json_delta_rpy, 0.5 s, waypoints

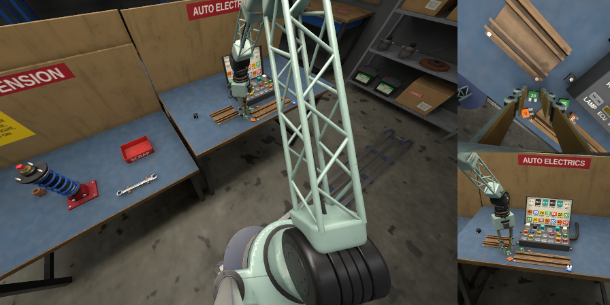R 851 26 879, -7 -14 -99, 90 -44 0, 38. Base. Camera 51 203 1585, 57 -5 -82, -9 -100 0

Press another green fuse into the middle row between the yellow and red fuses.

{"arm": {"position": {"x": 0.1, "y": 0.0, "z": -1.7}, "rotation": {"roll": 0.0, "pitch": -0.1, "yaw": 0.0}, "grip": 0.10}}
